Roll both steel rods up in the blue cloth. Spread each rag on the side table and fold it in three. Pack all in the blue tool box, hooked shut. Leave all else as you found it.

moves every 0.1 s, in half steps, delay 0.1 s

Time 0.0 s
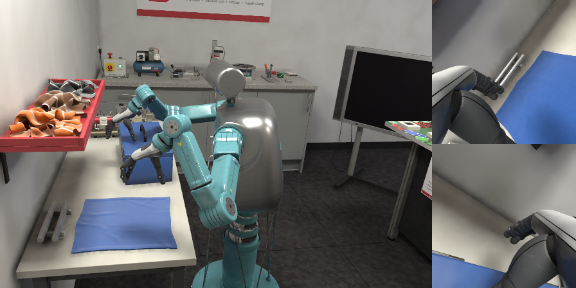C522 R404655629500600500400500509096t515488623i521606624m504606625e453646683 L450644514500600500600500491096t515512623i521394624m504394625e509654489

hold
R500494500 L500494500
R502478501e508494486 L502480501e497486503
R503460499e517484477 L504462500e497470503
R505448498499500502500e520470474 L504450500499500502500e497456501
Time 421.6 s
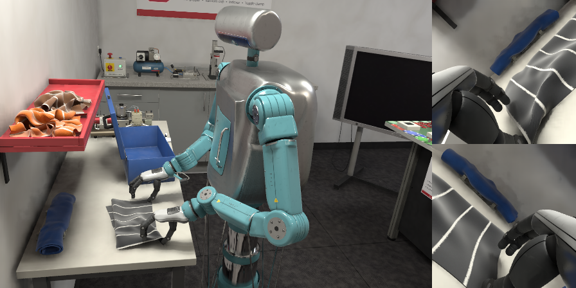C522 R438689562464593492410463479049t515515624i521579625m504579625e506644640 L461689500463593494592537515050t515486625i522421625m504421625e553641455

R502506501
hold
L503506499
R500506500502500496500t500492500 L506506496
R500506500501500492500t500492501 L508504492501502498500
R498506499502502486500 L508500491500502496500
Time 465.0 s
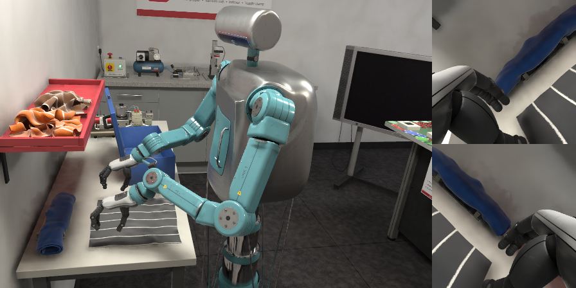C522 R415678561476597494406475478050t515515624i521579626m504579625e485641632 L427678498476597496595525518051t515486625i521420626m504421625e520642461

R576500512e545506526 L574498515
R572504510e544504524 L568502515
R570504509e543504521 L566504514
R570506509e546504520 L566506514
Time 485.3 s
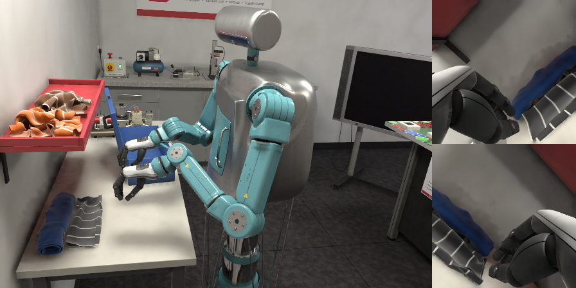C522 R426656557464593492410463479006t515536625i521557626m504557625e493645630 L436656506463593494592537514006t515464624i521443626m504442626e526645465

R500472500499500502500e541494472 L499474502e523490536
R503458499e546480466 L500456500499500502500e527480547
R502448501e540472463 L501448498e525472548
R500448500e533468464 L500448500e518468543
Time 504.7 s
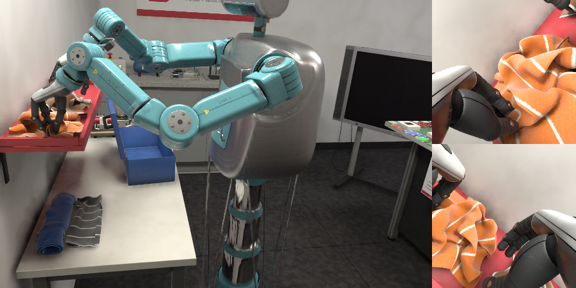C522 R397577518497600499403497476043t515518625i521576625m504576625e447559586 L396591480498600500600502496000t515463625i522448626m504447626e481579459

R491526490501516498500e504486486 L503490493501524503500
R495526491499514497500e502488486 L502490495502522501500
R496524494499512497500e503496493 L502492496500518500500
R499518497501508498500e502496495 L500496496500512500500
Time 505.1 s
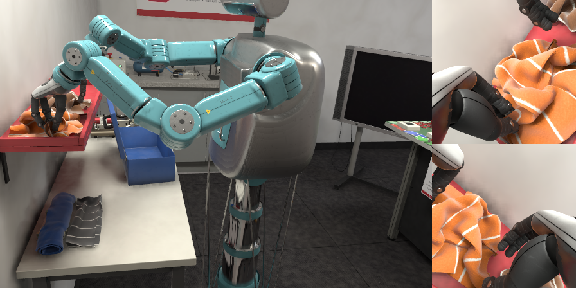C522 R395582515499600500401499487043t515518625i521576625m504576625e447557583 L396589478497600501598503479000t515463625i522448626m504447626e481578457

R498514499501504498500e501496494 L499498497500508500500
Re500498500
hold
R500500500
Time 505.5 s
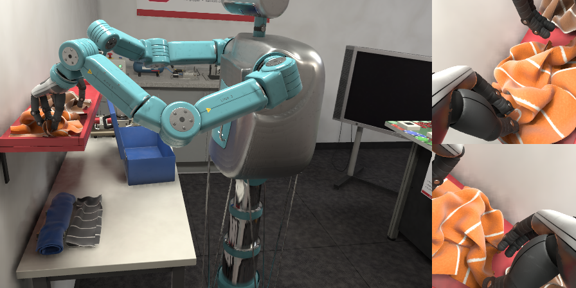C522 R395585515500600500400500491043t515518625i521576625m504576625e448556582 L396589478497600501596503472000t515463625i522448626m504447626e481577457

hold
hold
R501506498
R501514498e498498504
R503524499e496494509
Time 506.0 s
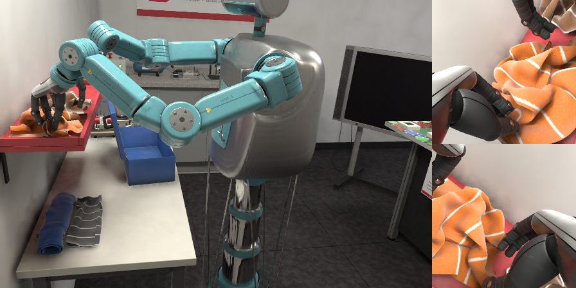C522 R395586515500600500400500491043t515518625i521576625m504576625e448556582 L396589478497600501596503473000t515463625i522448626m504447626e481577457

R501526498e497496507
R501528498e499502508
R501524498e498502504
R500518500e498500504
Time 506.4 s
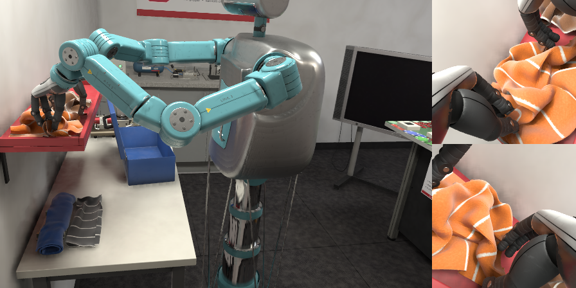C522 R395592514500600500400500491043t515518625i521576625m504576625e447556584 L396589478497600501596503473000t515463625i522448626m504447626e481577457

R500512500e498498504
hold
hold
hold
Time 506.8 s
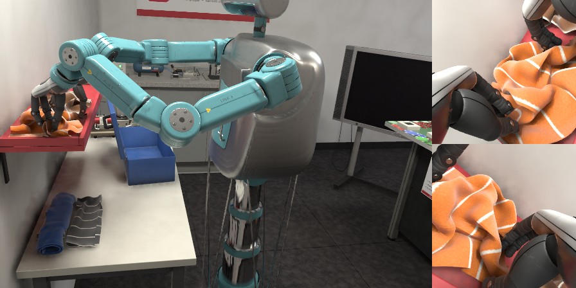C522 R395594514500600500400500491043t515518625i521576625m504576625e447556585 L396589478497600501596503473000t515463625i522448626m504447626e481577457

Rt500505500i500495500m500496500
hold
Rt500505500m500496500
Rt500505500i500495500m500496500
Rt500505500m500496500
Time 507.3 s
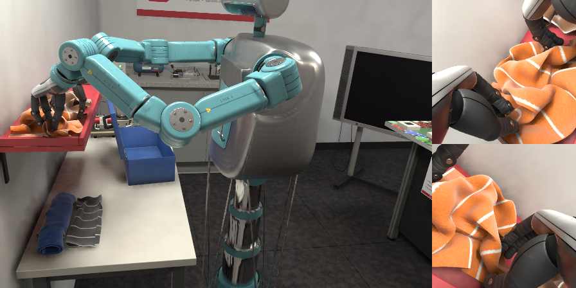C522 R395594514500600500400500491034t515522625i521571625m504572625e447556585 L396589478497600501596503473000t515463625i522448626m504447626e481577457

Ri500495500m500496500
Rt500505500i500495500m500496500
Rt500505500i500495500m500496500
Rt500505500i500495500m500496500
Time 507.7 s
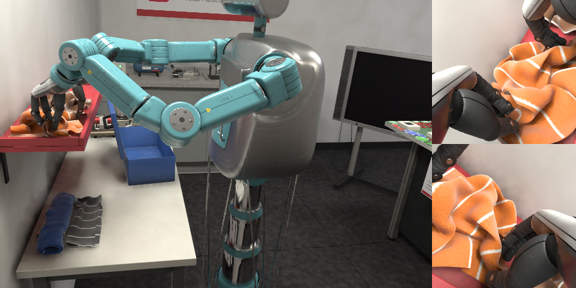C522 R395594514500600500400500491024t515527625i521566625m504567625e447556585 L396589478497600501596503473000t515463625i522448626m504447626e481577457

Rt500505500i500495500m500496500
Rt500505500i500495500m500496500
Rt500505500i500495500m500496500
Rt500505500i500495500m500496500
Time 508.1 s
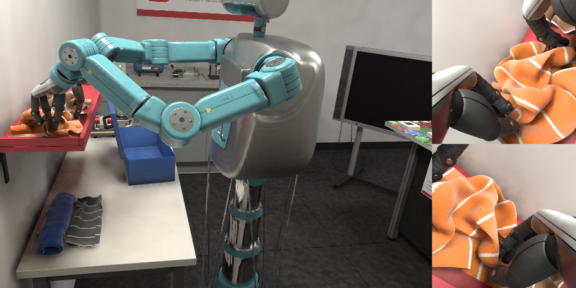C522 R395594514500600500400500491015t516532625i521561625m504563625e447556585 L396589478497600501596503473000t515463625i522448626m504447626e481577457

Rt500505500i500494500m500496500
Rt499506499i500494499m500495500
Rt499507499i500493499m500495500
Rt499508499i500493499m500495500
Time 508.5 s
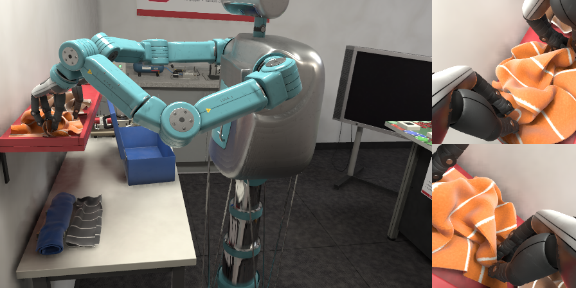C522 R395594514500600500400500491006t516536625i521555626m504558625e447556585 L396589478497600501596503473000t515463625i522448626m504447626e481577457

Rt500504499i500493499m500494500
Ri500497499m500494499
Rm500493499
Rm500492499
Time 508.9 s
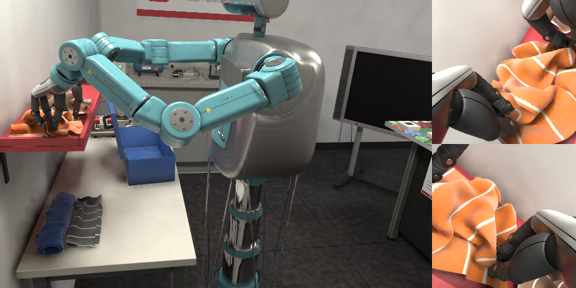C522 R395594514500600500400500491003t516535626i521553626m504554627e447556584 L396589478497600501596503473000t515463625i522448626m504447626e481577457

Rt500511497i499493498m500496498
Rt501520493i499487495m500495496
Rt502529488i498481492m501493494
Rt502531487i498480491m501492495
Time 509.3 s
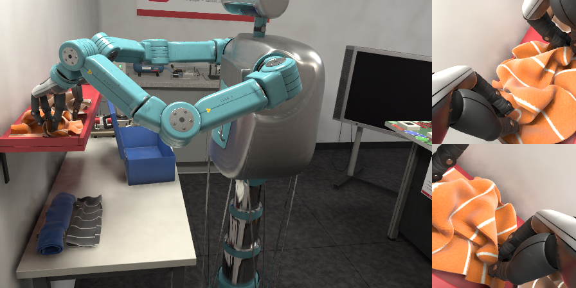C522 R395594514500600500400500491000t516537625i521552626m504550626e447556584 L396589478497600501596503473000t515463625i522448626m504447626e481577457

R500498500i497480491 L500498500
R500492500 L503492499500498500500
R501482503499496502500 L503482499500496500500
R500472504498494504500 L503474497499494502500
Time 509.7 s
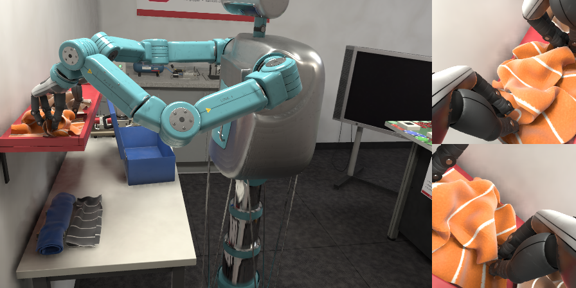C522 R395593514500600500400500491000t516539625i521552626m504550625e447555584 L397588478497600501596503473000t515463625i522448626m504447626e481577457

R499464508500492504500 L505468498501492503500
R498458510500492504500 L509464495501490503500
R500456511500490504500 L511462496501488503500
R500456515498490505500m500492496 L511464494501488503500
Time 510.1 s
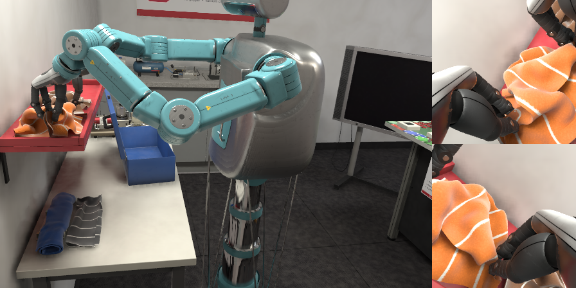C522 R395586516497600500401497486000t516539625i522552626m505550625e446552587 L398582477495600501598505479000t515463625i522448626m504447626e481574456

R498456519498488505500 L511466494500488504500
R497456521499488506500 L514468493500488504500
R497460521500488504500 L515470491500488504500
R498466519498490504500e493484530 L513476490501490503500
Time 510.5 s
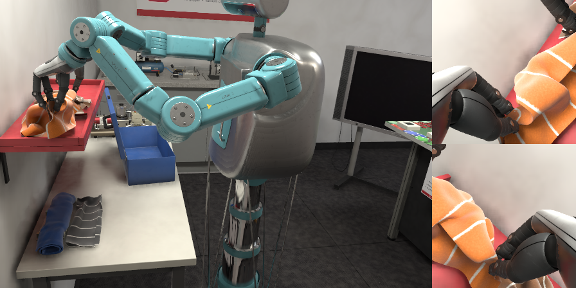C522 R395577519493600498403493478000t516539625i522552626m503550625e445549593 L400574476492600501599508487000t515463625i522448626m504447626e481573454

R499474517498492504500e496486524 L510482493501492503500
R499482513499494502500e498492519 L506488496499494502500
R499490508e500496511 L504494495500496500500
R501496503500498500500
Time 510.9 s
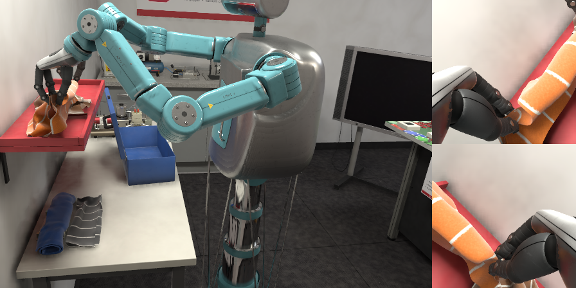C522 R394571523491600497405490472000t516539625i522552626m503550625e444547598 L402570474490599500599510494000t515463625i522448626m504447626e482572453

hold
R500500500
hold
hold
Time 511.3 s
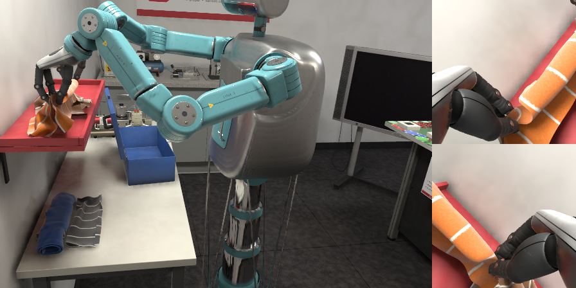C522 R394570523491599497405490471000t516539625i522552626m503550625e444546599 L402570474490600501599510495000t515463625i522448626m504447626e482572453

hold
hold
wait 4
R500498500499500502500 L500498500499500502500
R501484498500502504500 L502484495500498504500
